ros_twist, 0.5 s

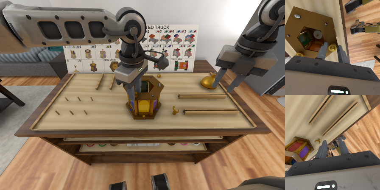R 343 -327 194, 1 0 -100, -62 -78 -1, 36. L 389 -28 161, 0 0 -100, -80 60 0, 33. Base. Head -9 46. Camera 120 -13 428, 69 -11 -72, -16 -99 0

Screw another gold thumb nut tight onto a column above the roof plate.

right_twist: {linear: {x: 0.000, y: 0.000, z: 0.000}, angular: {x: 0.00, y: 0.00, z: 0.00}}
right_gripper: {position: 0.036}
left_twist: {linear: {x: -0.002, y: 0.000, z: 0.000}, angular: {x: 0.00, y: 0.00, z: 0.91}}
left_gripper: {position: 0.033}
cmd_vel: {linear: {x: 0.000, y: 0.000}, angular: {z: 0.000}}
head: {pan: 0.00, tilt: 0.00}
